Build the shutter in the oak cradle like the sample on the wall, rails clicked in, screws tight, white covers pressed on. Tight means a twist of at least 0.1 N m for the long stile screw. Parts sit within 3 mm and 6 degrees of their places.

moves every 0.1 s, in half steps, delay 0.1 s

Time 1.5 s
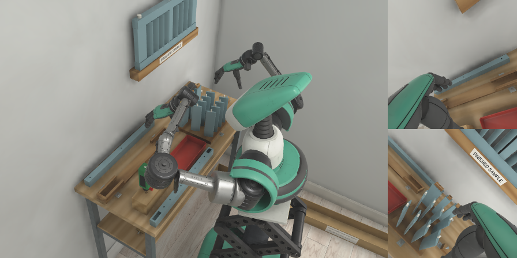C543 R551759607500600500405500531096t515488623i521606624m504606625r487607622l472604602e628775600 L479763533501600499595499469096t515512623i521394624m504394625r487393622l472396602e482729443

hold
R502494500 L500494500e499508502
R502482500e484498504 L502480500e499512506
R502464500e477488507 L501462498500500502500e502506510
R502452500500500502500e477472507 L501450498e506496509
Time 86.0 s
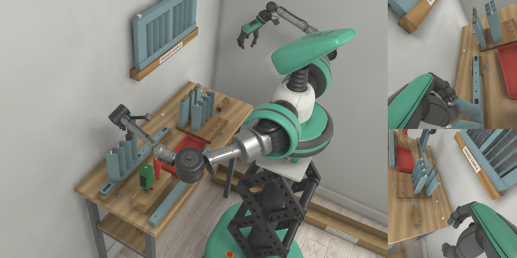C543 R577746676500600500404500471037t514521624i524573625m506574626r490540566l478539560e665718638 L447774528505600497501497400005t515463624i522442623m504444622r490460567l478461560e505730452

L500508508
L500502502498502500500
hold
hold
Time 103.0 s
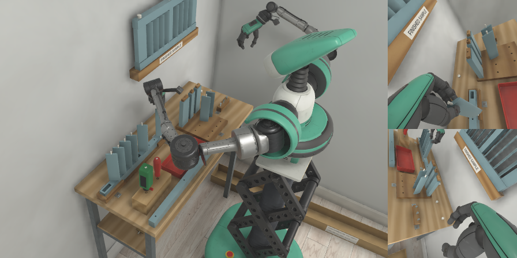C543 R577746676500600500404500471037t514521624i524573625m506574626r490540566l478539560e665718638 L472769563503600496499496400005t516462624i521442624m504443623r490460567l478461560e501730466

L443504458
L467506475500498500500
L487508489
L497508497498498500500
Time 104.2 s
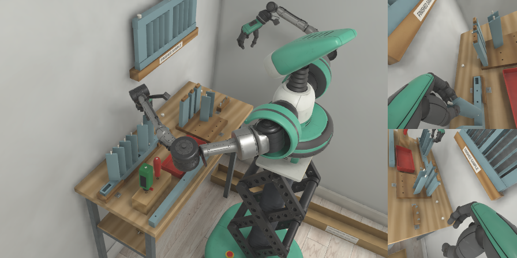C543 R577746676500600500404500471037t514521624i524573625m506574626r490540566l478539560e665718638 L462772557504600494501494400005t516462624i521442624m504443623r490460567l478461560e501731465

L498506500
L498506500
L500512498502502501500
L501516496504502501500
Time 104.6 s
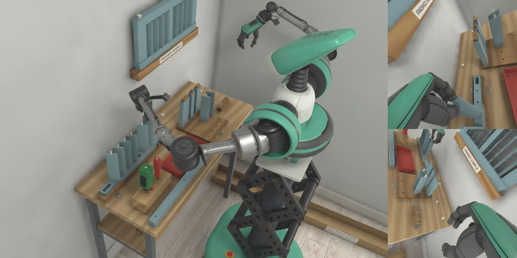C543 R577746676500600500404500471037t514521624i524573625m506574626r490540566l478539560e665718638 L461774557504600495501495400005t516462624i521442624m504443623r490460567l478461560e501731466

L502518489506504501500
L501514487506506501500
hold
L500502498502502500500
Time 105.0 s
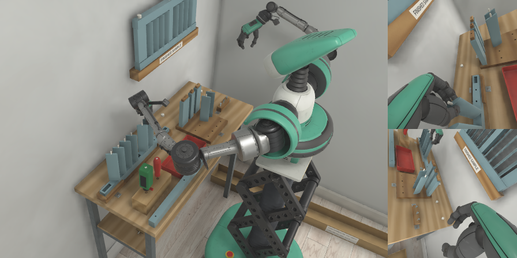C543 R577746676500600500404500471037t514521624i524573625m506574626r490540566l478539560e665718638 L461777555504600499498499400005t516462624i521442624m504443623r490460567l478461560e502733463

L500500500
hold
Lt500495498i500503499m500502499
Lt500498500i500501500m500501500
Lt500501500i500499500m500499500
L500498500t500501500
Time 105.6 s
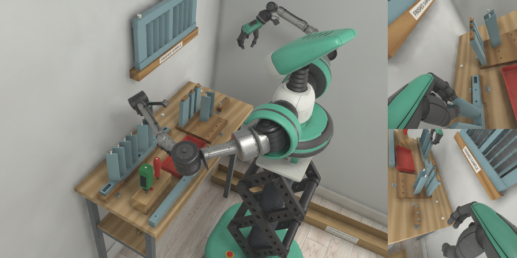C543 R577746676500600500404500471037t514521624i524573625m506574626r490540566l478539560e665718638 L461777555504600499497499400006t516463624i521441625m503443624r490460567l478461560e502734463

Lt500502500i500498500m500498500
Li500498500m500498500
hold
Lt500504500i501499500m501499501
L500496500i502499500m502498501e500490498
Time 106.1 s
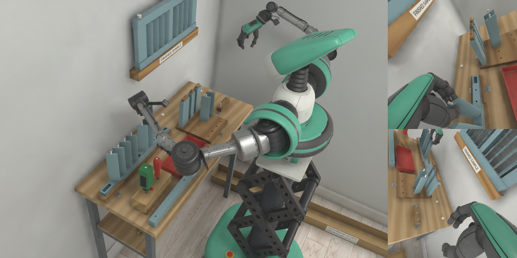C543 R577746676500600500404500471037t514521624i524573625m506574626r490540566l478539560e665718638 L461777555504600499497499400011t516465624i521439625m504440624r490460567l478461560e502734463

L502478500i502499501m502498501
L502456500
L507452503
L515458511m501499501
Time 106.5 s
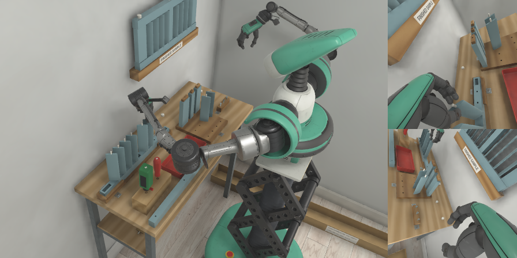C543 R577746676500600500404500471037t514521624i524573625m506574626r490540566l478539560e665717638 L462771555504600499498499400016t515469624i523437626m506438625r490460567l478461560e502731462

L540468530500502500500t500501500
L565474548500504500500
L584480560500504500500
L592484567500504502500
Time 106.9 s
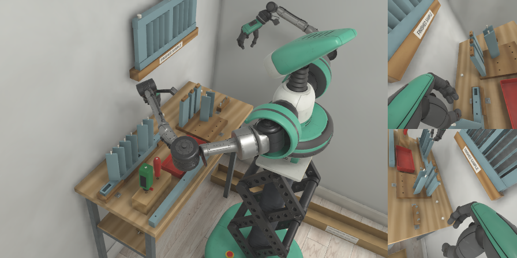C543 R577746676500600500404500471037t514521624i524573625m506574626r490540566l478539560e665717638 L471765563504600499496499400017t515469624i523438626m507437626r490460567l478461560e501729464

L593490571500506502500e492492537
L591494573500506500500
L587502574500506500500
L586508576500508502500
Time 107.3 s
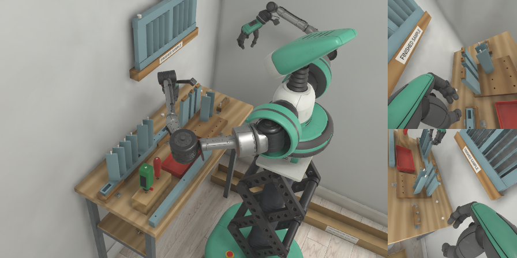C543 R577746676500600500404500471037t514521624i524573625m506574626r490540566l478539560e665717638 L490763577503600499492499400017t515469624i523438626m507437626r490460567l478461560e500728471

L584514579502508501500
L584516579502508501500e502502569
L584518577500506502500
L581520575500504502500
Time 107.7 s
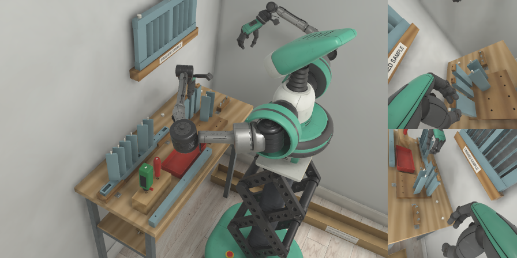C543 R577746676500600500404500471037t514521624i524573625m506574626r490540566l478539560e665718638 L508766593501600499486499401017t515469624i523438626m507437626r490460567l478461560e500729485

L581524573502504500500
L574526569502504500500
L555524549500504502500
L531518528
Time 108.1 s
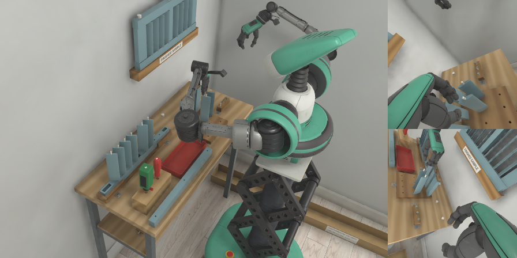C543 R577746676500600500404500471037t514521624i524573625m506574626r490540566l478539560e665718638 L524771608501600499484499401017t515469624i523438626m507437626r490460567l478461560e503731501

L513514511
L502510501
hold
hold
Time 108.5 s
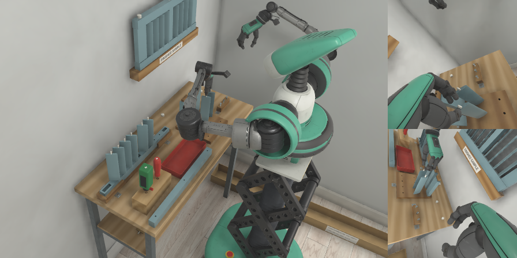C543 R577746676500600500404500471037t514521624i524573625m506574626r490540566l478539560e665718638 L527774610500600499483499401017t515469624i523438626m507437626r490460567l478461560e505732505

L500500500
hold
L500502500
L500514500
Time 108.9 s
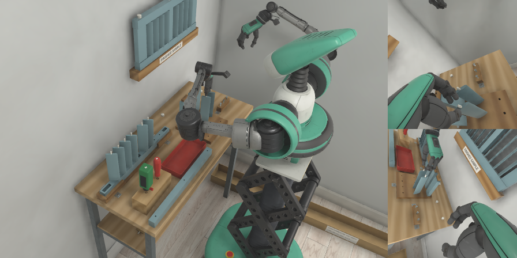C543 R577746676500600500404500471037t514521624i524573625m506574626r490540566l478539560e665718638 L527774610500600499483499401017t515469624i523438626m507437626r490460567l478461560e505733505

L502528500
L502534500502498500500e501510498
L502532501
L500528500
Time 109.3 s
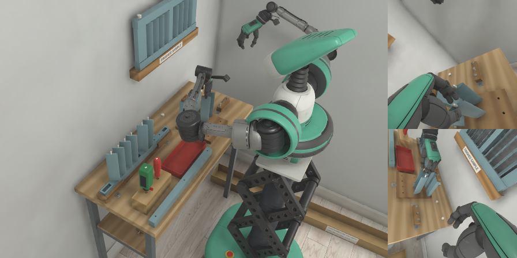C543 R577746676500600500404500471037t514521624i524573625m506574626r490540566l478539560e665718638 L527780610500600500484500401017t515469624i523438626m507437626r490460567l478461560e505735505

L500524500
L500514498
hold
hold
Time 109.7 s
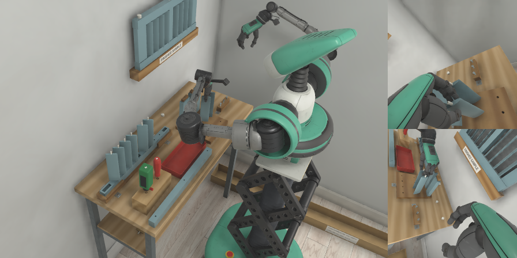C543 R577746676500600500404500471037t514521624i524573625m506574626r490540566l478539560e665718638 L527784610500600500484500401017t515469624i523438626m507437626r490460567l478461560e506736504

hold
Lt500496500i499504499m499504499
hold
Lt500495500i499504499m499504499
Lt500494499i499504499m499504498
Lt501494499i499504499
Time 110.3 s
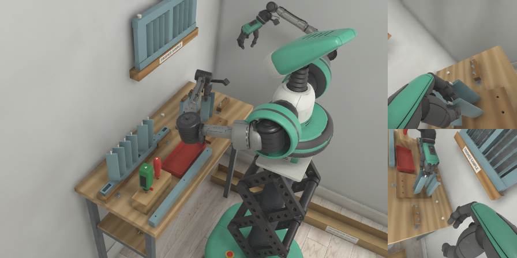C543 R577746676500600500404500471037t514521624i524573625m506574626r490540566l478539560e665718638 L527784610500600500484500401009t515465624i522441625m506441625r490460567l478461560e506737504

Lt501493498m499504498
Lt500493498i499504499
Lt500492498
Lt500493498m500504498
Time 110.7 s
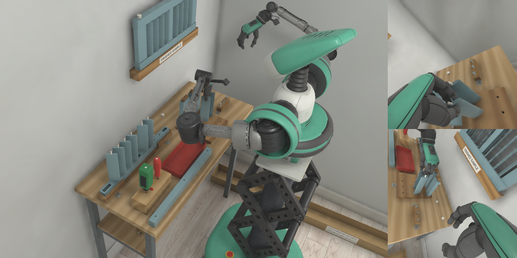C543 R577746676500600500404500471037t514521624i524573625m506574626r490540566l478539560e665718638 L527784610500600500484500401005t516463624i521443625m504443624r490460567l478461560e506737504

hold
hold
L500478500
L498458499
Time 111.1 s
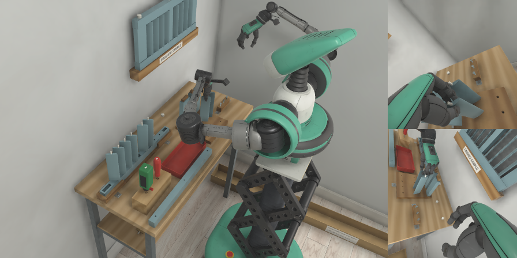C543 R577746676500600500404500471037t514521624i524573625m506574626r490540566l478539560e665718638 L527784610500600500484500401005t515463624i521443625m504443623r490460567l478461560e506737504

L489456488
L475466471498498499500
L451472450498496499500
L435474431500496498500e479486429
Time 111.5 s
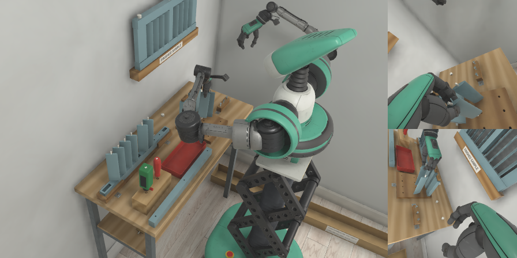C543 R578746676500600500404500471037t514521624i524573625m506574626r490540566l478539560e665718638 L524776608500600499484500401005t515463624i521443625m504444623r490460567l478461560e504733502

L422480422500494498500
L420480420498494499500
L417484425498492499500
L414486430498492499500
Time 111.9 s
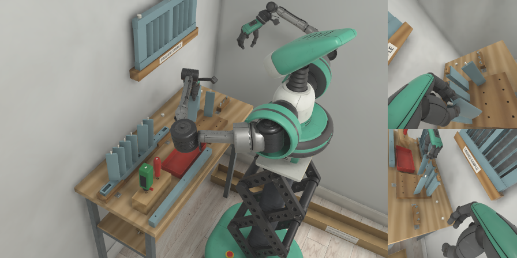C543 R577746676500600500404500471037t514521624i524573625m506574626r490540566l478539560e665718638 L509772593502600499488499401005t515463624i521443625m504444623r490460567l478461560e500731486

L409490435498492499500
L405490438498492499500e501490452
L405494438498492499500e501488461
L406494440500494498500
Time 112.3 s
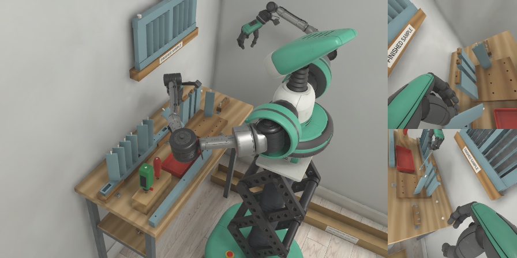C543 R577746676500600500404500471037t514521624i524573625m506574626r490540566l478539560e665717638 L491769579503600498494498400000t516458623i521446624m504446622r490460567l478461560e500731474

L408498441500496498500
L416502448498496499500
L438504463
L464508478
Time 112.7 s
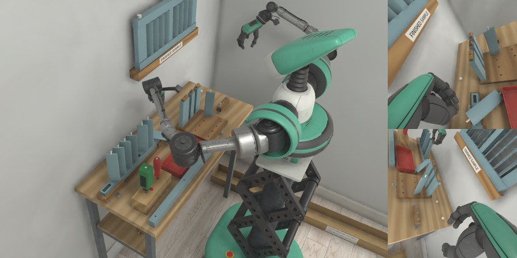C543 R577746676500600500404500471037t514521624i524573625m506574626r490540566l478539560e665718638 L472769567504600498498498400000t515458623i521446624m504447622r490460567l478461560e500730469

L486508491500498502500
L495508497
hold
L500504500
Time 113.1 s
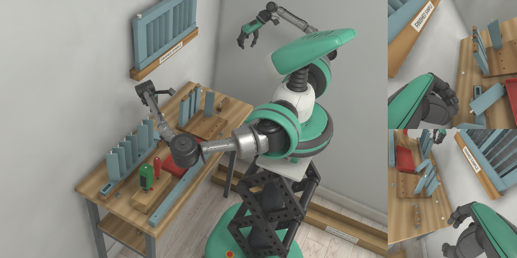C543 R577746676500600500404500471037t514521624i524573625m506574626r490540566l478539560e665718638 L467771564504600498499498400000t515458623i521446624m504447622r490460567l478461560e501730468

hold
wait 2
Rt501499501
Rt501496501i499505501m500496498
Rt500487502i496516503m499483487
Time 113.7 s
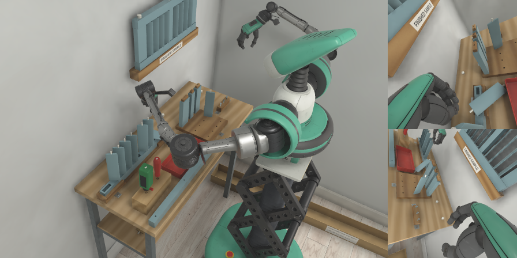C543 R577746676500600500404500471038t515521624i524573625m506574626r490540566l478539560e665718638 L467771564504600498499498400000t515458623i521446624m504447622r490460567l478461560e501731468

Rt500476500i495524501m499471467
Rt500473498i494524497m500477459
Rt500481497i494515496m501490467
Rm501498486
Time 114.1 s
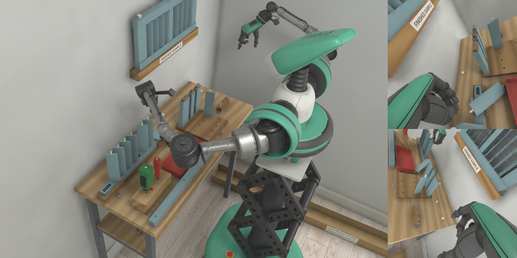C543 R577746676500600500404500471059t515497625i519598626m505545592r490540566l478539560e665718638 L467771564504600498499498400000t515458623i521446624m504447622r490460567l478461560e501731468

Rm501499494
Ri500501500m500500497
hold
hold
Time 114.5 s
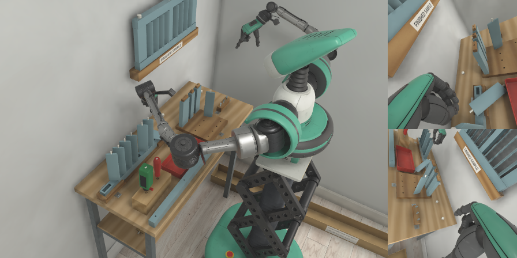C543 R577746676500600500404500471071t515488623i515606624m506543575r490540566l478539560e665718638 L467771564504600498499498400000t515458623i521446624m504447622r490460567l478461560e501731468

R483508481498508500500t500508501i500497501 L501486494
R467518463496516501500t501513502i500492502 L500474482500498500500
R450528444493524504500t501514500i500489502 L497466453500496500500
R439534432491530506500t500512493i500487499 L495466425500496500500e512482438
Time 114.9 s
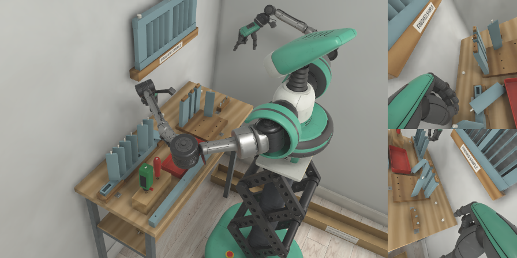C543 R573749671499600498402499478058t515498624i515600625m506543575r490540566l478539560e666718638 L466768562504600498500498400000t515458623i521446624m504447622r490460567l478461560e501730467

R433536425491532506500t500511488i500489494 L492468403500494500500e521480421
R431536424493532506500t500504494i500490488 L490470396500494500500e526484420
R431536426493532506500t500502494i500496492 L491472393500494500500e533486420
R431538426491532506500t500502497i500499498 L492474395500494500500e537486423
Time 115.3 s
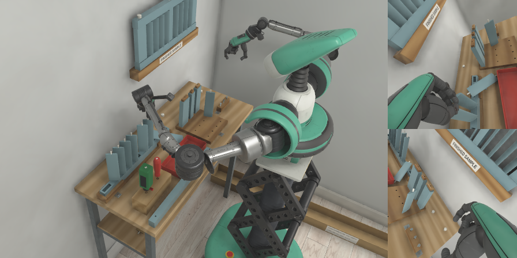C543 R559756656495600493400495501038t516510616i515583617m506543575r490540566l478539560e666718637 L465761542503600498504498400000t515458623i521446624m504447622r490460567l478461560e505726452

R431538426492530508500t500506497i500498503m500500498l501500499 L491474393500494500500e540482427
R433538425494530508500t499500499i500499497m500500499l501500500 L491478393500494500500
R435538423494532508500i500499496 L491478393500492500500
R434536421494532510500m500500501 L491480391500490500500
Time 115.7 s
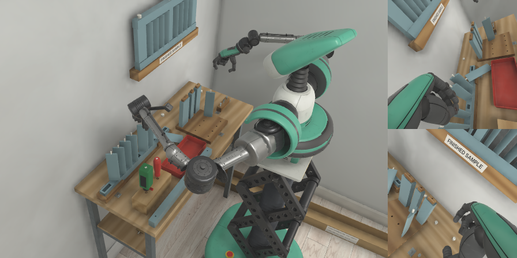C543 R545764640489599489403492523034t515513612i515581615m506543574r490540566l479539559e660718641 L463756520503600499509499400000t515458623i521446624m504447622r490460567l478461560e513723436

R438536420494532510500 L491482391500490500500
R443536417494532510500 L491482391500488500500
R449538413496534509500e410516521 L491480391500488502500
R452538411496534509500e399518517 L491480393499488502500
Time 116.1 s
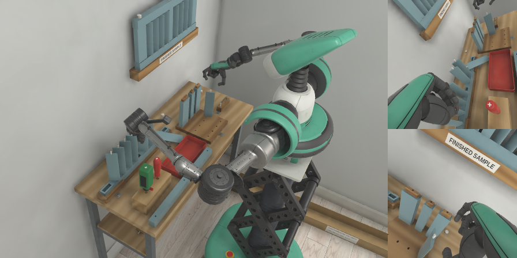C543 R532772623481597488412488545036t515511612i515582613m506543574r490540566l479539560e647720646 L461752497502600500517499402000t515458623i521446624m504447622r490460567l478461560e524719424

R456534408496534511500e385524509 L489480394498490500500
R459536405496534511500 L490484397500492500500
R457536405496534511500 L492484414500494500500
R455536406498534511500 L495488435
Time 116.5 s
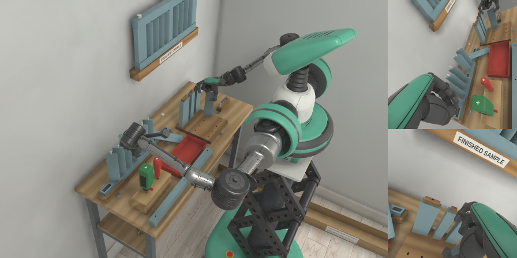C543 R523780604472596492426483565036t515511612i515582613m506543574r490540566l479539560e624726648 L458748476501600500524500403000t515458623i521446624m504447622r490460567l478461560e534715417

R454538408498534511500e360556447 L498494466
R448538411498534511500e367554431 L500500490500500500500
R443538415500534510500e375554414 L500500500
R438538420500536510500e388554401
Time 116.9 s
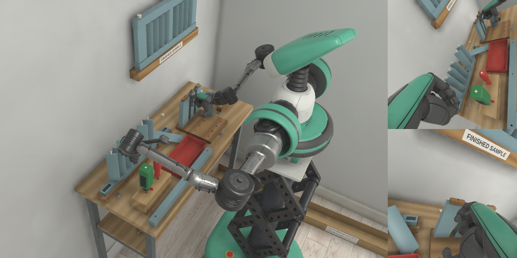C543 R512788586463593499446480581036t515511612i515582613m506543574r490540566l479539560e595737638 L458747469501600500525500403000t515458623i521446624m504447622r490460567l478461560e536714415

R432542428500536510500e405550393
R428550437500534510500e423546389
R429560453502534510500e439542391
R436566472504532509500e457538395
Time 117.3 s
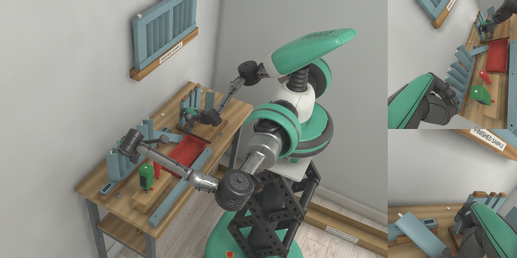C543 R498797572458590510470476592036t515511612i515582613m506543574r490540566l479539560e575748617 L458747469501600500525500403000t515458623i521446624m504447622r490460567l478461560e536714415

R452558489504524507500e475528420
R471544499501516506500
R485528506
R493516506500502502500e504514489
